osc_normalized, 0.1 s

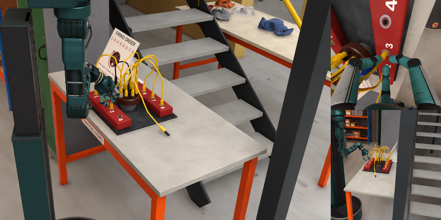R 229 305 971, 21 29 -93, -98 12 -18, 20, tips 0 -19 151, 16 9 151, -15 9 151. Base. Camera 99 -1481 1952, 20 84 -50, 98 -20 6

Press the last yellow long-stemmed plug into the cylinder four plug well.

[-0.010, -0.039, 0.044, -0.030, -0.016, 0.028, 0.63, 0.000, -0.010, 0.001, 0.007, 0.003, 0.000, -0.003, 0.006, 0.000, 0.000, 0.000, 0.000]
